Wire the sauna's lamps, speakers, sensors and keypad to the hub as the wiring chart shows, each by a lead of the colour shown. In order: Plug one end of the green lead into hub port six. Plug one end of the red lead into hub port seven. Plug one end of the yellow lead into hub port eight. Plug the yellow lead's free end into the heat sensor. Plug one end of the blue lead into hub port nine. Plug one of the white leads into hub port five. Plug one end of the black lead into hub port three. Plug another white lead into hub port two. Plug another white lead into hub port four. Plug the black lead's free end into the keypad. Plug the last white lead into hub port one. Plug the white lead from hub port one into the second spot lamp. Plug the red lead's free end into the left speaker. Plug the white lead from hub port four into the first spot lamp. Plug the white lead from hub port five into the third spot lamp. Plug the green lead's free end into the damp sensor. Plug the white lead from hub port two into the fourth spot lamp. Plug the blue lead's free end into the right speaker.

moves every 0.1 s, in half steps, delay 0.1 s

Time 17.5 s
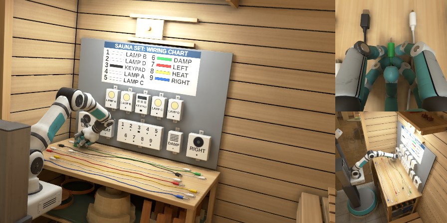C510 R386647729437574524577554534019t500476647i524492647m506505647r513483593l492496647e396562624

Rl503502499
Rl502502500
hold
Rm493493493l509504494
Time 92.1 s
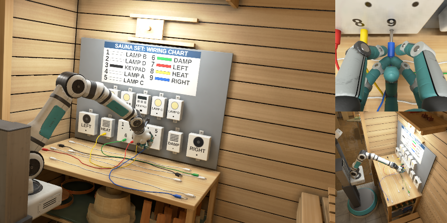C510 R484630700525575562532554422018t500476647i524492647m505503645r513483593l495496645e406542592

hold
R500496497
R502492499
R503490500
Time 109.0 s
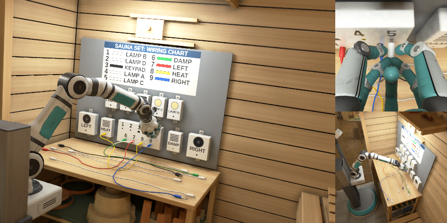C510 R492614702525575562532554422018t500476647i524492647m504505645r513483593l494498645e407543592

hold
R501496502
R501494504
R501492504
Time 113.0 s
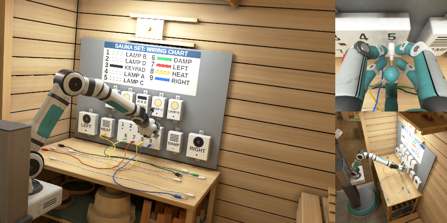C510 R490609699531556577538567436025t500476647i524492647m509513646r513483593l484495647e402537584

R430458460499486496500
R414476481495480497500
R403496503492472496500
R399510517490468498500
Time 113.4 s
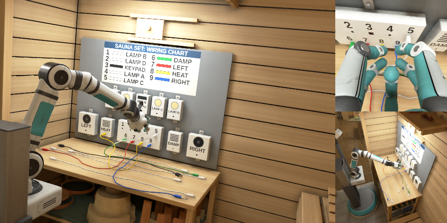C510 R471604694521557579549564441025t500476647i524492647m509513646r513483593l485495647e392532576

R402512520492466499500
R405514520493466498500
R407514521493464498500
R410514521493464498500
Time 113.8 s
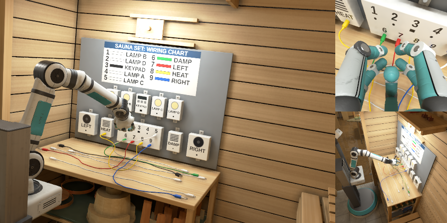C510 R449607699502562579564559452025t500476647i524492647m509513646r513483593l485495647e389532576

R413514521493464498500
R414514523493464498500
R416514521495464497500
R417514520495464497500
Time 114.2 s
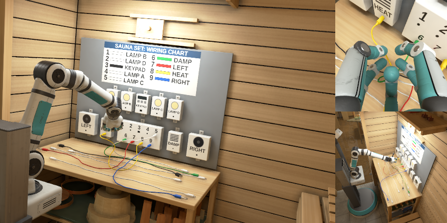C510 R430611704483566573577555468025t500476647i524492647m509513646r513483593l485495647e388532579

R417516520494464500500
R417518520494464500500
R417520520496466498500
R418524517496466498500
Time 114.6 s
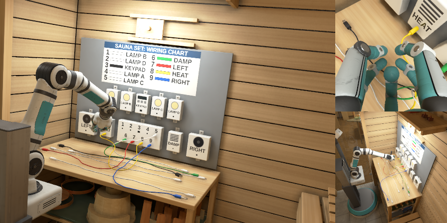C510 R408617709464570562584553490025t500476647i524492647m509513646r513483593l485495647e389534585

R418528517494464500500
R418534517493464501500
R418542517493466501500
R419548516493466501500
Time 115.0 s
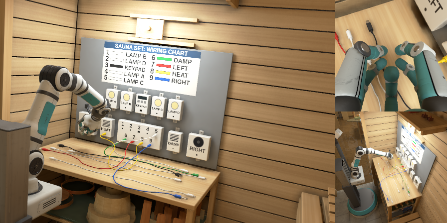C510 R391624713451572549585552507025t500476647i524492647m509513646r513483593l485495647e389538595

R422552513491468502500
R437548509493476504500
R454538505494484502500
R477518501498492501500
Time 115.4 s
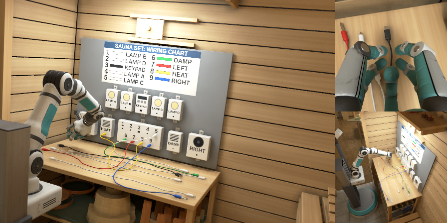C510 R377635715442574534582554520025t500476647i524492647m509513646r513483593l485495647e388544605

hold
hold
hold
hold
R503498497
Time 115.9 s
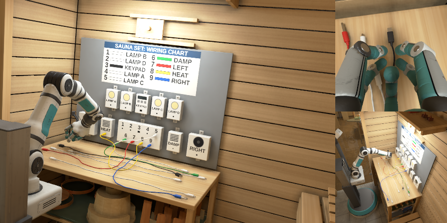C510 R376636715442574534581554521025t500476647i524492647m509513646r513483593l485495647e388544606

hold
hold
hold
R481508508500494500500
R463520521500490500500
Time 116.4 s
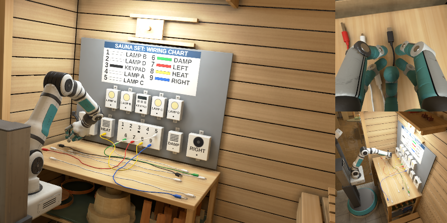C510 R376636715442574534581554521025t500476647i524492647m509513646r513483593l485495647e388545607

R457528526500488500500
R464528520500488500500
R476528512500488500500
R490528506500490500500
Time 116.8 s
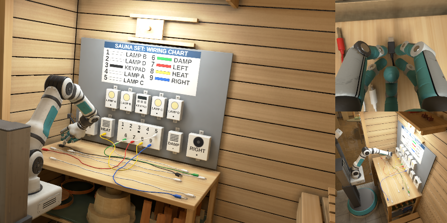C510 R367642721439574527579554528025t500476647i524492647m509513646r513483593l485495647e386550614

R496522501
R499512498501498502500
R500504497
hold
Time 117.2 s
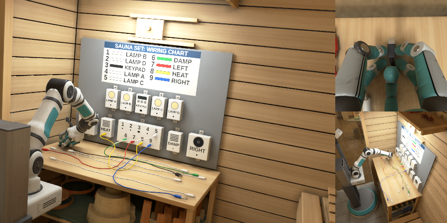C510 R366647721438574525578554532025t500476647i524492647m509513646r513483593l485495647e387553617

hold
hold
Rm495493499l509503498
hold
Rm495492498l510503497
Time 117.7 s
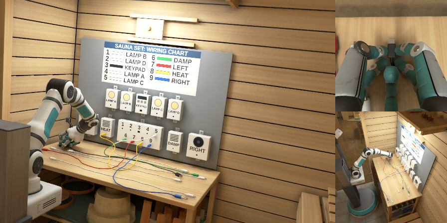C510 R366647721438574525578555532021t500476647i524492647m506509646r513483593l490497646e387553617

Rm495493497l507502497
Rm492489493l511504494
Rm491489491l512505493
Rm490489490l512506492
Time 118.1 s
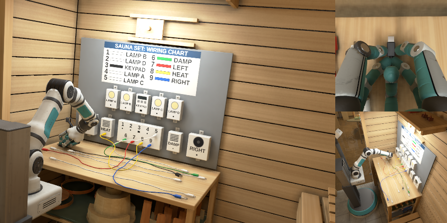C510 R366647721438574525578555532018t500476647i524492647m505504645r513483593l495497645e387553617

Rm488490490l513508491
Rl513509490
Rm486491490l513511490
hold
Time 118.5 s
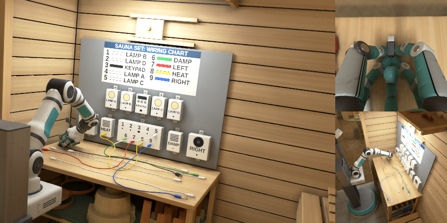C510 R366647721438574525578555532018t500476647i524492647m504504645r513483593l495497645e387553617

hold
hold
Rm494491493l509503493
Rm493491492
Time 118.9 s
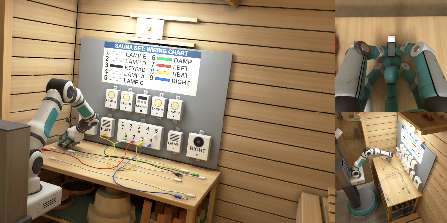C510 R366647721438574525578555532018t500476647i524492647m504505645r513483593l495498645e387553617

hold
Rm492493493
hold
Rm493493494
hold
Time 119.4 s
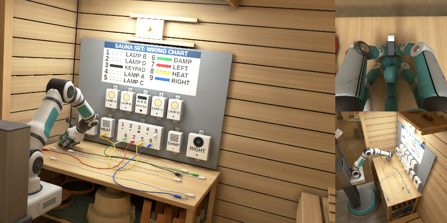C510 R366647721438574525578555531018t500476647i524492647m505503645r513483593l495497645e387553617

hold
hold
R502468496504500499500
R505440493507502496500
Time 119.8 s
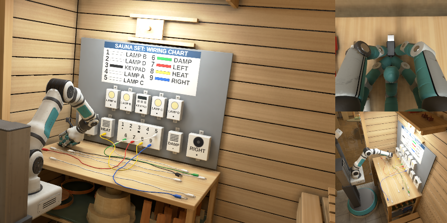C510 R366645721438574526578554532018t500476647i524492647m505503645r513483593l495497645e387551616

R512422490505514493500
R521420488501526492500
R530426483498532491500
R537440479498534491500
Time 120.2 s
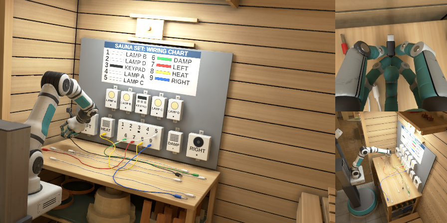C510 R370628719448577537585549519018t500476647i524492647m505503645r513483593l495496644e384542603

R544452478496534493500
R549460477496534495500
R550466476497536497500
R549472474497536497500
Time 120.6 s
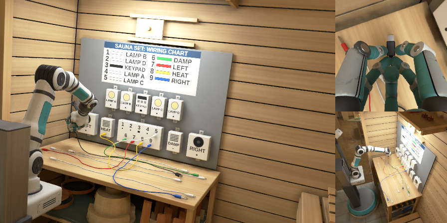C510 R381620715462580547589546494018t500476647i524492647m505503645r513483593l495496644e383536592

R552476474497534497500
R556480476499534498500
R557482475500534500500
R557484475500534500500
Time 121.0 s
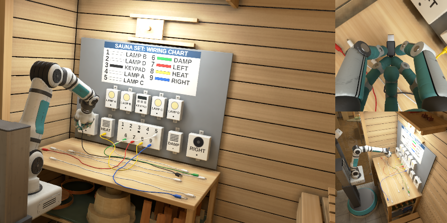C510 R393616710476580554584545471018t500476647i524492647m505503645r513483593l495496644e382533583

R560484475500534500500
R562486477501534502500
R563488475503536503500
R567490474504536502500
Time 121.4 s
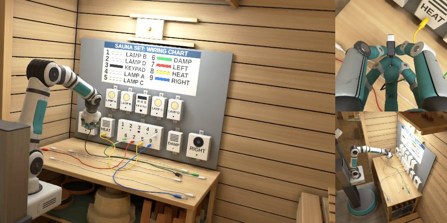C510 R407613706490580560573547450018t500476647i524492647m505503645r513483593l495496644e381531577

R572490473503534500500
R575492474504534502500
R580494471504534502500
R586494472504534502500
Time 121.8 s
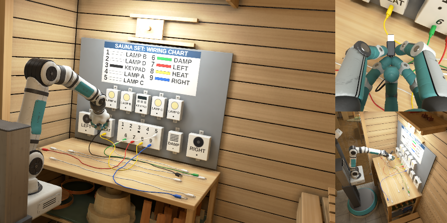C510 R424612700505578563557549434018t500476647i524492647m505503645r513483593l495496644e381530573

R592494472507534502500
R596496474506532500500
R597496478503528500500
R597500488503524500500
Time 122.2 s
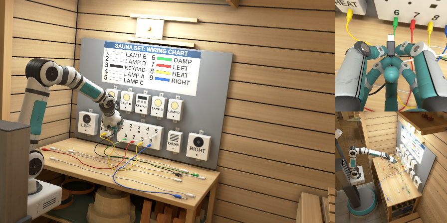C510 R445611696518576563539553425018t500476647i524492647m505503645r513483593l495496644e384531573

R591508512503518500500
R581516536502512499500
R557518546
R532514544
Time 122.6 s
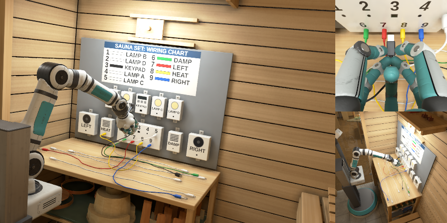C510 R464614703524575561532554422018t500476647i524492647m505503645r513483593l495496644e393535584

R512504524503500497500
hold
R497496497
hold
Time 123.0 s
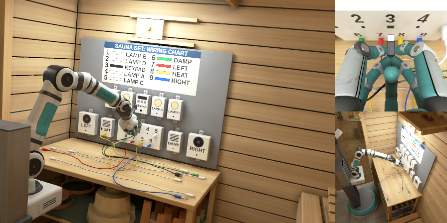C510 R464615705525574562532554422018t500476647i524492647m505503645r513483593l495496644e394536586

hold
hold
hold
R506502508
R510504518
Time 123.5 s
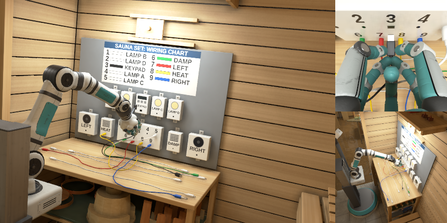C510 R465615707525574562532554422018t500476647i524492647m505503645r513483593l495496644e395536587

R509504516
R505498509
R502496506
R501496504
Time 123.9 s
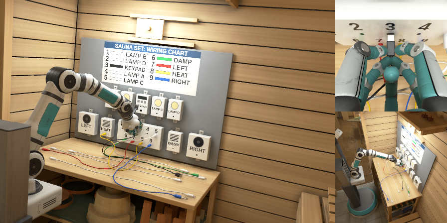C510 R466616710525574562532554422018t500476647i524492647m505503645r513483593l495496644e396538590

R503496503
R503494503
hold
hold
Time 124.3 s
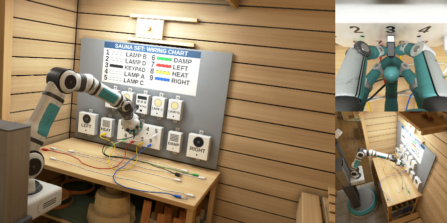C510 R466615710525574562532554422018t500476647i524492647m504505645r513483593l494498645e397538590

R501498502
hold
hold
R501494502
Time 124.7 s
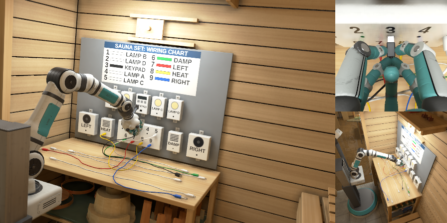C510 R466615710525574562532554422018t500476647i524492647m504505645r513483593l494498645e397538591

R503492503
R503490503
R503490503
R503488503
